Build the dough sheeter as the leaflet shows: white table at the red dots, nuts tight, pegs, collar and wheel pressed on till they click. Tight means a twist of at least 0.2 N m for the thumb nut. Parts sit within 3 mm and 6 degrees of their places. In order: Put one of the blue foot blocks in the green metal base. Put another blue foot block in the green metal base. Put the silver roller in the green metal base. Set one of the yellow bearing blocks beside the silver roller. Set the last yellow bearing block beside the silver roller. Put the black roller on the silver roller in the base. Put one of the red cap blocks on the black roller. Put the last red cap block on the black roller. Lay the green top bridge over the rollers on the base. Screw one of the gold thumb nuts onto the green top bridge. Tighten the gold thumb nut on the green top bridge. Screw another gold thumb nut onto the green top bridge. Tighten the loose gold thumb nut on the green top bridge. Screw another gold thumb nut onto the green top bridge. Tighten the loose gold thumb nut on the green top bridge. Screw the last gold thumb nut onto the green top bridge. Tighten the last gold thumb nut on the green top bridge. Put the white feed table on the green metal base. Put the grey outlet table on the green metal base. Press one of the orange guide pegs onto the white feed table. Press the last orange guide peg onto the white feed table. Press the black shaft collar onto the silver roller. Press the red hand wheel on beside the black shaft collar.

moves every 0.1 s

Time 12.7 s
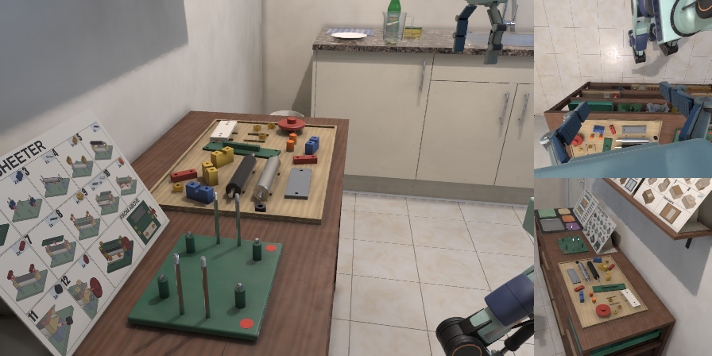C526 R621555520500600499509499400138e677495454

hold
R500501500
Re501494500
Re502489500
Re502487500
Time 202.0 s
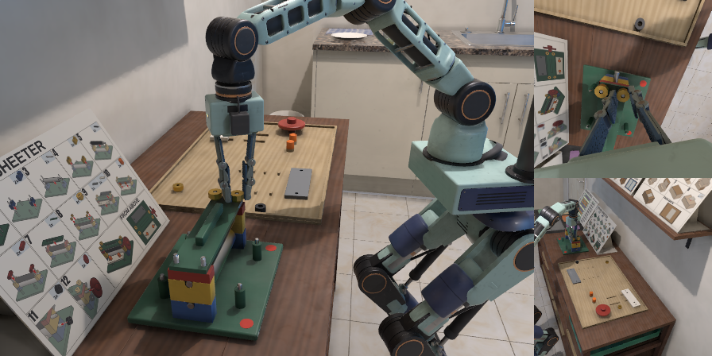C526 R487602446500600500599500517025e553519502

R499501500499555500500e504497494
R499501500499556500500
R498501500499557500500
R498501500500556500500
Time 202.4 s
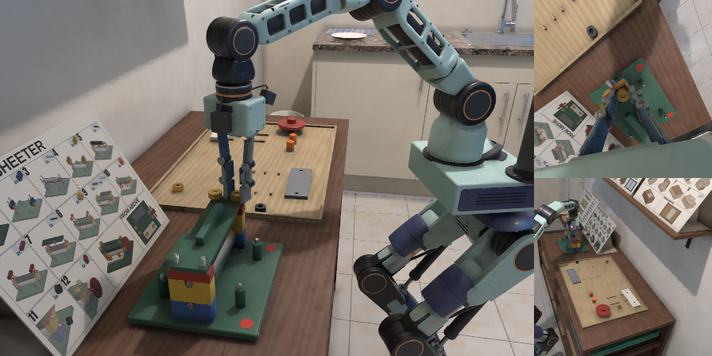C526 R487602445500600499579500439025e555518499

R498501500500555500500
R499501500500555500500
R499500500500556500500
R499500501500555500500
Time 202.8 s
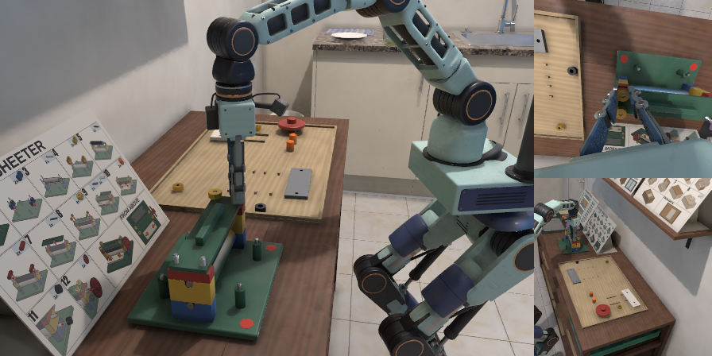C526 R487602445500600500509500400024e558517495

R498500501500556500500
R498500501500556500500
R499500501500555500500
R499500501500553500500
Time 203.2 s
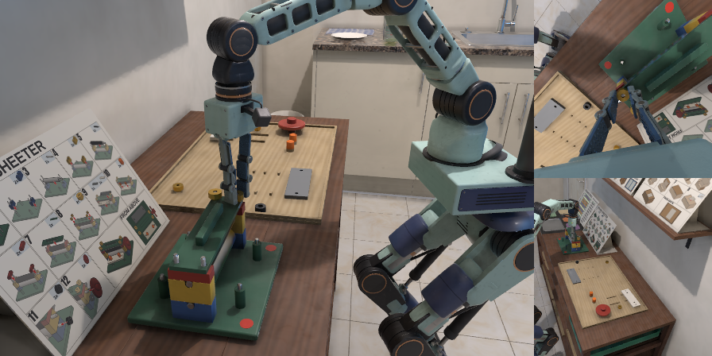C526 R487602445500600500433500426024e560516490

R499500501500544500500
R499500501500531500500
R499500501500516500500
R499500501500506500500
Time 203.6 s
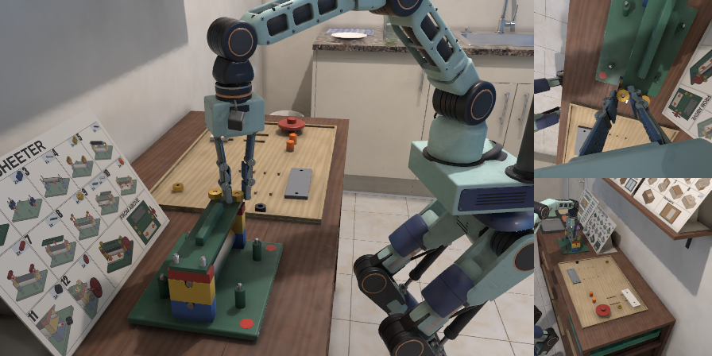C526 R487602445500600500407500464024e562516488

hold
hold
R499500501500502500514
R499500501500501500509
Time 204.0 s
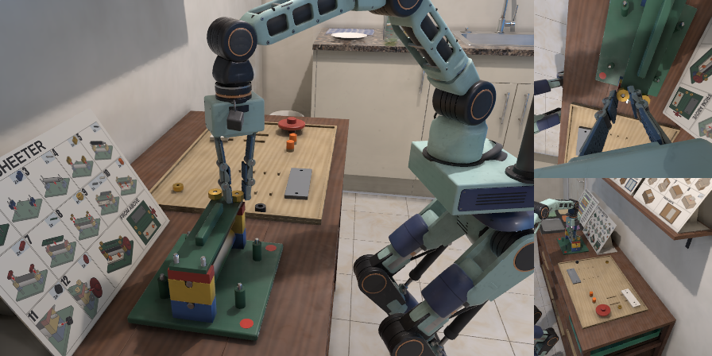C526 R487602445500600500406500465026e562516488

R499500500
hold
hold
hold
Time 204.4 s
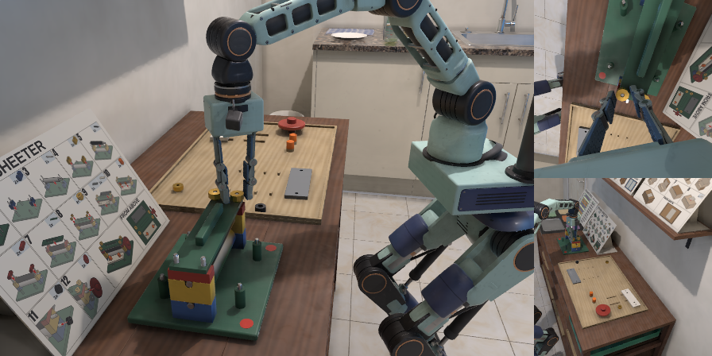C526 R486602446500600500406500466033e562516488

R500485502
R500472507
R501470524500497501500
R502480541500494500500e510481526
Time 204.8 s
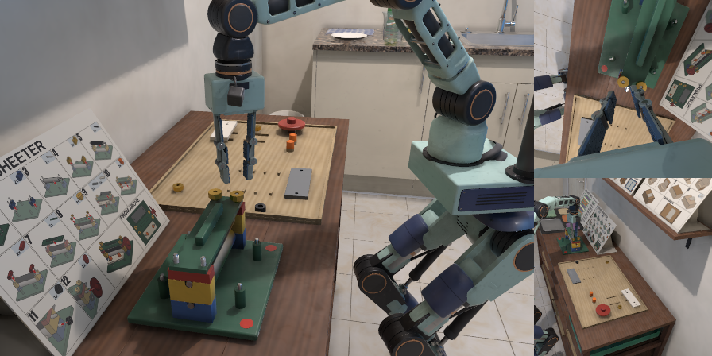C526 R487592452499600500407500463033e564513491

R502490551500493500500
R502500554500493500511
R502506554500493499500
R502507554501493499500
